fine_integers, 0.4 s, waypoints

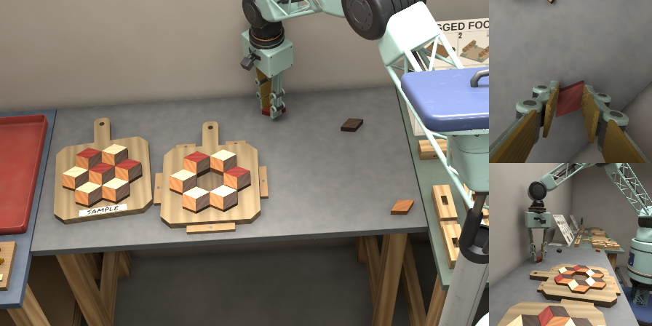R 815 496 837, 0 0 -100, 83 56 0, 33. Base. Camera -634 521 2285, 65 3 -76, -3 -100 -6
81456,49633,83702,-14785,-27712,62,3314,0,0,0

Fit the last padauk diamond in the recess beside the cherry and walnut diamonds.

78294,52104,88005,-14914,-27662,-8,2475,12,-1,2
